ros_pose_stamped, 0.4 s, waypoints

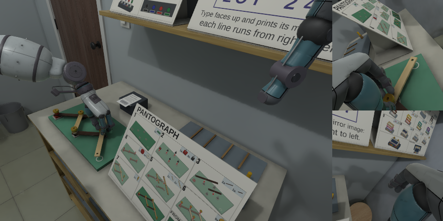R 590 -99 522, 0 -1 -100, 87 -50 0, 119, tips 21 -14 152, 30 130 154, 6 130 155. L 457 506 69, 1 0 -100, -47 88 0, 17, tips 21 -40 153, 33 -76 155, 9 -77 154. Base. Camera 334 -136 609, 48 66 -58, 83 -56 6
right_pose: {position: {x: 0.5900, y: -0.0986, z: 0.5218}, orientation: {x: 0.866, y: 0.500, z: -0.003, w: 0.003}}
right_gripper: {position: 0.1190}
right_thumb: {thumb_x: 0.0213, thumb_y: -0.0136, thumb_z: 0.1519}
right_index: {index_x: 0.0299, index_y: 0.1296, index_z: 0.1536}
right_middle: {middle_x: 0.0058, middle_y: 0.1303, middle_z: 0.1545}
left_pose: {position: {x: 0.4570, y: 0.5063, z: 0.0690}, orientation: {x: -0.241, y: 0.971, z: 0.000, w: 0.004}}
left_gripper: {position: 0.0168}
left_thumb: {thumb_x: 0.0215, thumb_y: -0.0396, thumb_z: 0.1529}
left_index: {index_x: 0.0333, index_y: -0.0761, index_z: 0.1546}
left_middle: {middle_x: 0.0091, middle_y: -0.0775, middle_z: 0.1543}
base: {forward: 0.0000, left: 0.0000, turn_left: 0.000}

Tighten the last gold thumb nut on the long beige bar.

right_pose: {position: {x: 0.5900, y: -0.0989, z: 0.5218}, orientation: {x: 0.867, y: 0.499, z: -0.002, w: 0.000}}
right_thumb: {thumb_x: 0.0212, thumb_y: -0.0135, thumb_z: 0.1519}
right_middle: {middle_x: 0.0057, middle_y: 0.1302, middle_z: 0.1545}
left_pose: {position: {x: 0.4589, y: 0.5063, z: 0.0675}, orientation: {x: 0.197, y: 0.980, z: 0.001, w: 0.002}}
left_gripper: {position: 0.0015}
left_thumb: {thumb_x: 0.0225, thumb_y: -0.0511, thumb_z: 0.1499}
left_index: {index_x: 0.0323, index_y: -0.0695, index_z: 0.1520}
left_middle: {middle_x: 0.0090, middle_y: -0.0735, middle_z: 0.1530}
base: {forward: 0.0000, left: -0.0001, turn_left: 0.000}
